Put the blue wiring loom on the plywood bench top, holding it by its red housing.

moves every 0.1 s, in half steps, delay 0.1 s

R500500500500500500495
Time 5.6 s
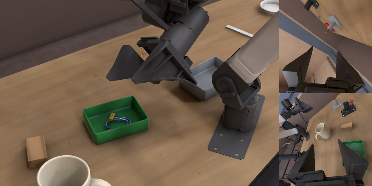C539 R491618406445540427439541568075 L426617317429526565449545427075

R500502500505492505500
R501504502513480515490
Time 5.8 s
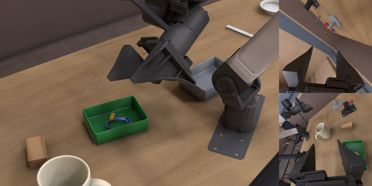C539 R491618406445540427439540568070 L426617317429526565449545427075

R503508505522460530500
R504514507533444543490
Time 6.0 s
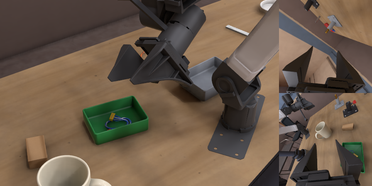C539 R491619406448541425432533565060 L426617317429526565449545427075

R506518510540434550500
R507520512543430553490
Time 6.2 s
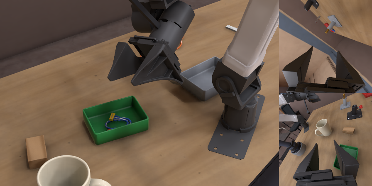C539 R492620407457543420417516553050 L426617317429526565449545427075

R507522512542430551500
R506524510542428551490
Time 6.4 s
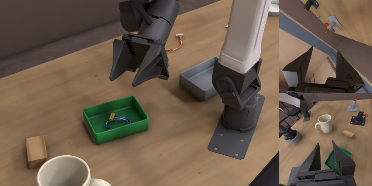C539 R492622408468548418406493533040 L426617317429526565449545427075

R506524508542428551500
R506524510541428553490
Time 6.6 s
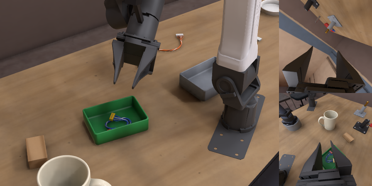C539 R493624409478555419404475509030 L426617317429526565449545427075

R506524510541428553500
R506524512541428553490
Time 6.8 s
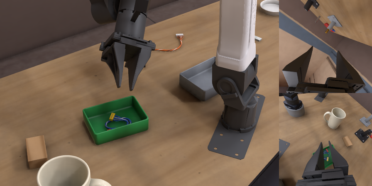C539 R494627410488565425414456476020 L426617317429526565449545427075

R504522511542430551500
R502522511543428553496
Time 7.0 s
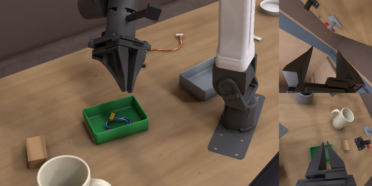C539 R495629411494573432430448451010 L426617317429526565449545427075

R500522510543428555500
R498522510542428557500
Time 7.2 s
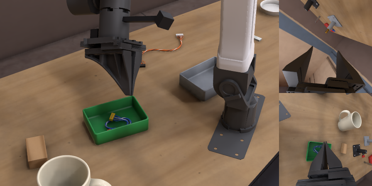C539 R495631411496579439446447435002 L426617317429526565449545427075

R496520509543428555500
R496522507543428555500
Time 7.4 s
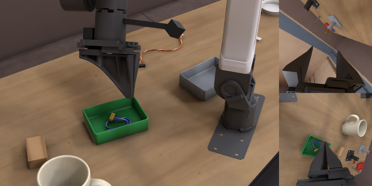C539 R494633412494586449473449418002 L426617317429526565449545427075

R498520508538434550500
R498518508533442543500
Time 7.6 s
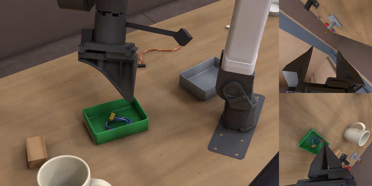C539 R494635413489591460502459409002 L426617317429526565449545427075

R499514506527454533500
R497510503521466525500
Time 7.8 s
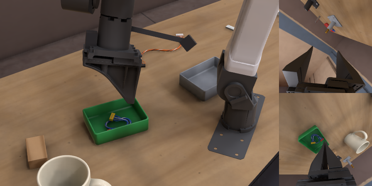C539 R494636414484593467522471407002 L426617317429526565449545427075

R500506502512478517500
hold
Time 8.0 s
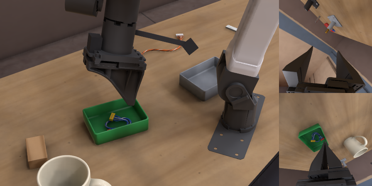C539 R494637414480594471534478408002 L426617317429526565449545427075

R500502500503496505500
hold
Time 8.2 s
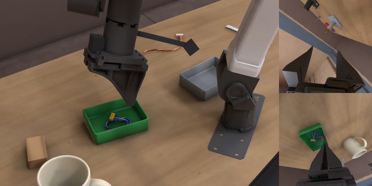C539 R494637414479593471536480409002 L426617317429526565449545427075

hold
R494506501502498500500
